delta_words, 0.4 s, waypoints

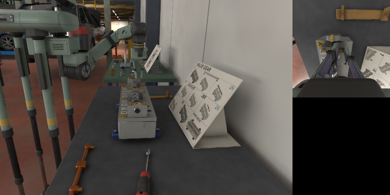R -39 239 1073, 0 100 0, 99 0 13, 16. Base. Camera 418, 1 33 94, 100 -2 0

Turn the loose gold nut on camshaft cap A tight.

R left 4 near 1 ccw 52
